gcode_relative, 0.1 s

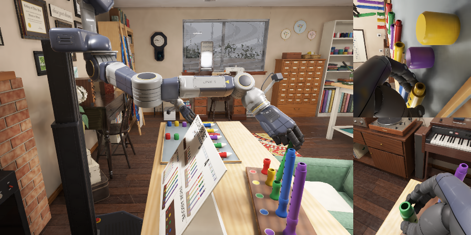R 642 -637 231, 60 -2 -80, -11 -99 -6, 17, tips 14 28 124, 25 59 125, 4 61 125, -10 43 56, -22 41 51. L 637 230 24, 66 -22 -72, 25 97 -7, 29, tips 15 -25 125, 24 -68 126, 6 -69 125, -10 -40 66, -22 -39 60. Base. Camera 128 -1125 496, 26 92 -29, 96 -27 -1

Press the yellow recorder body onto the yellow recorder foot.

T1 G91 G1 X-0.3 Y-0.5 Z-0.2 A0.0 B0.0 C0.0 S1.7
T2 G91 G1 X0.0 Y0.0 Z0.0 A0.0 B0.0 C0.0 S29.1
